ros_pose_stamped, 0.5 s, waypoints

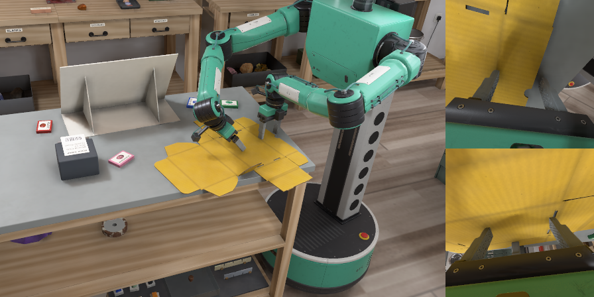R 565 -40 878, -62 -2 -79, 3 -100 0, 100. L 411 -20 875, 6 0 -100, -99 -9 -6, 70. Base. Camera 1503 1096 1823, -51 -65 -56, -81 58 7
right_pose: {position: {x: 0.5649, y: -0.0403, z: 0.8782}, orientation: {x: 0.945, y: 0.013, z: -0.327, w: 0.005}}
right_gripper: {position: 0.0997}
left_pose: {position: {x: 0.4108, y: -0.0200, z: 0.8747}, orientation: {x: -0.739, y: 0.674, z: -0.023, w: 0.019}}
left_gripper: {position: 0.0701}
base: {forward: 0.0000, left: 0.0000, turn_left: 0.000}

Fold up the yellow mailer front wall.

right_pose: {position: {x: 0.5611, y: -0.0411, z: 0.8664}, orientation: {x: 0.945, y: 0.013, z: -0.327, w: 0.008}}
right_gripper: {position: 0.1000}
left_pose: {position: {x: 0.4286, y: -0.0200, z: 0.8729}, orientation: {x: -0.738, y: 0.673, z: -0.025, w: 0.023}}
left_gripper: {position: 0.0696}
